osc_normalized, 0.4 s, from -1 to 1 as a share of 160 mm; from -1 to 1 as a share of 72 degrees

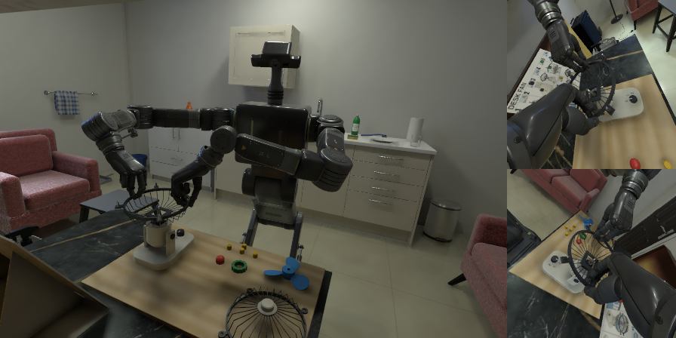R 474 -308 950, 0 0 -100, 10 99 0, 1, tips 15 37 124, 23 53 125, 7 53 124, -10 43 56, -22 42 51. L 459 -138 950, 0 0 -100, -29 96 0, 0, tips 15 -37 124, 23 -52 126, 6 -52 124, -10 -42 56, -22 -41 51. Base. Camera 1086 239 1267, -92 -27 -28, -30 95 6

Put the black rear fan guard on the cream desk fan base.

[0.002, 0.000, -0.051, 0.006, -0.049, 0.000, 1.00, 0.000, 0.000, 0.000, 0.000, 0.000, 0.000, 0.000, 0.000, 0.000, 0.000, 0.000, 0.000, 0.000, 0.000, 0.000, 0.001, -0.001, -0.048, 0.007, -0.050, 0.001, 1.00, 0.000, 0.000, 0.000, 0.000, 0.000, 0.000, 0.000, 0.000, 0.000, 0.000, 0.000, 0.000, 0.000, 0.000, 0.000, 0.000, 0.000, 0.000]
